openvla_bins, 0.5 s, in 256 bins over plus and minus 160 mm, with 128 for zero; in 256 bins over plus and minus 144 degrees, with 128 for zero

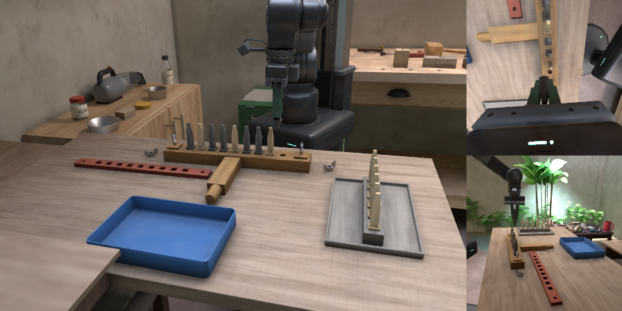R 108 -109 974, 1 91 42, 26 -41 88, 13. Base. Camera 469, -4 -91 -41

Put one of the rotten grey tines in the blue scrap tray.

52 156 59 131 124 138 0 128 128 128
